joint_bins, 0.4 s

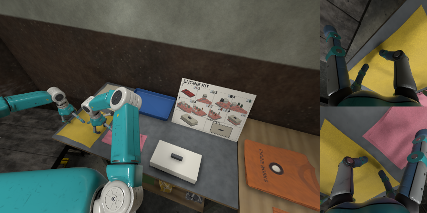R joints 110 27 -114 81 -61 57 88, 496 -65 25, 0 0 -100, -90 44 0, 38, tips 0 -26 123, 96 0 108, 0 26 123, -96 0 109. L joints 97 30 -103 58 -68 70 17, 591 141 23, 1 0 -100, 90 -43 1, 39, tips 0 26 123, 92 0 112, 0 -26 123, -96 0 108. Torso joints 362. Base. Camera -53 -357 782, 68 -8 -72, -9 -100 3

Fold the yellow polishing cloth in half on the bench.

126 126 127 126 127 126 128 77 128 128 128 128 128 128 128 128 128 128 128 128 126 126 128 126 127 127 127 78 128 128 128 128 128 128 128 128 128 128 128 128 128 128 128 128
